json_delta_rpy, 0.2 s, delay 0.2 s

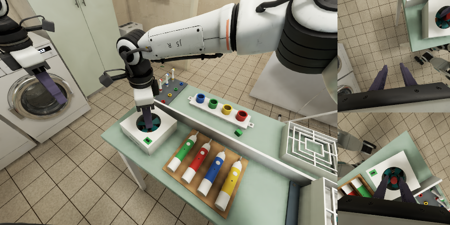R 456 100 925, 0 0 -100, 96 28 0, 38. L 475 400 1004, 0 0 -100, -59 -81 0, 45. Base. Camera 148 5 1322, 66 4 -75, 7 -100 0

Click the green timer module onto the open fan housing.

{"right": {"position": {"x": 1.6, "y": -27.9, "z": 22.2}, "rotation": {"roll": 0.0, "pitch": -0.1, "yaw": 0.4}, "grip": 0.32}}
